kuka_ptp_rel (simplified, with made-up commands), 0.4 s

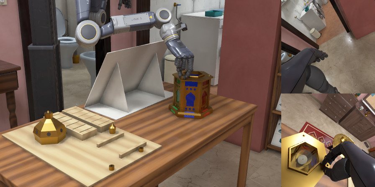R joints 59 22 -72 90 -12 -80 66, 489 -307 175, -1 0 -100, 64 -77 0, 5, tips 11 36 124, 23 52 124, 7 60 126, -10 40 59, -21 40 54. L joints 79 20 -11 119 9 -102 -3, 244 550 355, 0 0 -100, -50 -86 0, 96, tips 15 12 123, 21 -106 124, 4 -106 125, -13 -107 122, -28 -104 102. Torso joints 792. Base. Camera 283 -1621 553, 3 94 -33, 100 -3 1

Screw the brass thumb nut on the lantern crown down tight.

R: PTP_REL {A1 -21.83, A2 7.98, A3 13.98, A4 -13.04, A5 2.05, A6 -20.17, A7 32.33}
R: GRIP(0.0)
R: SET_thumb({thumb_x 2.1, thumb_y 1.3, thumb_z -0.8})
R: SET_index({index_x 0.3, index_y 2.1, index_z 0.9})
R: SET_middle({middle_x -0.3, middle_y -2.1, middle_z -1.2})
R: SET_ring({ring_x 0.1, ring_y 1.2, ring_z -2.2})
R: SET_little({little_x -0.4, little_y 1.1, little_z -2.3})
L: PTP_REL {A1 0.18, A2 0.13, A3 0.16, A4 0.09, A5 0.24, A6 -0.23, A7 -0.16}
SET_torso({t1 -0.8})
